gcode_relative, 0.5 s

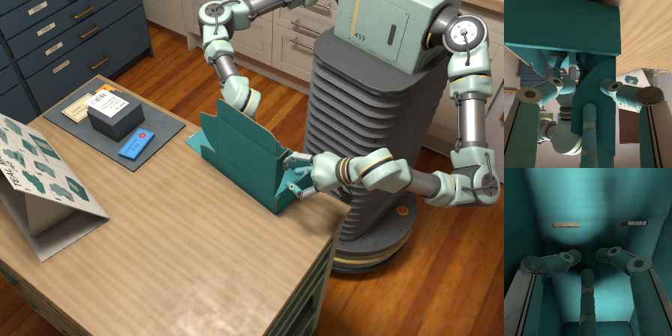R 523 -78 18, 0 1 -100, -86 51 1, 22, tips 0 -19 146, 18 9 147, -17 9 147. L 531 98 137, 20 -79 -57, 77 49 -41, 35, tips 0 26 146, 23 -13 146, -21 -10 145. Base. Camera 1103 551 1031, -44 -46 -77, -71 70 -1

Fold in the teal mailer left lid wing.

T1 G91 G1 X0.0 Y0.0 Z0.0 A0.0 B0.0 C0.0 S24.6
T1 M100 (index) -1.4 0.0 -0.8
T2 G91 G1 X-24.0 Y33.3 Z-0.2 A0.0 B0.1 C-3.6 S39.1
T2 M100 (middle) -0.3 -4.1 1.1
